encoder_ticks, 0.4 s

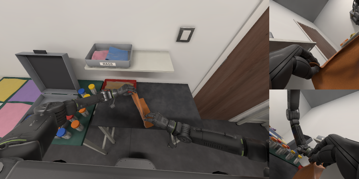R joints 34 59 -90 114 44 31 -4, 351 -47 172, 33 75 -57, 23 52 82, 0, tips 11 38 105, 19 42 105, 1 41 107, -10 38 102, -23 40 92. L joints 50 33 -86 64 17 52 41, 538 27 170, 24 -84 -48, -13 46 -88, 0, tips 14 -37 102, 19 -46 105, 4 -44 104, -11 -41 102, -23 -42 91. Torso joints 844. Base. Camera 130 4 709, 63 4 -78, 6 -100 0
2440,2715,1019,3342,2554,2398,2000,0,11,38,105,19,42,105,1,41,107,-10,38,102,-23,40,92,2614,2420,1068,2781,2240,2641,2510,0,14,-37,102,19,-46,105,4,-44,104,-11,-41,102,-23,-42,91,844,0,0,2048

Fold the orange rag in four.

2377,2631,1039,3293,2570,2384,1928,0,15,63,93,16,27,98,4,32,102,-10,39,103,-23,40,92,2645,2489,1007,2837,2189,2572,2556,0,15,-51,95,16,-35,100,4,-40,102,-11,-40,102,-23,-43,91,844,0,0,2048
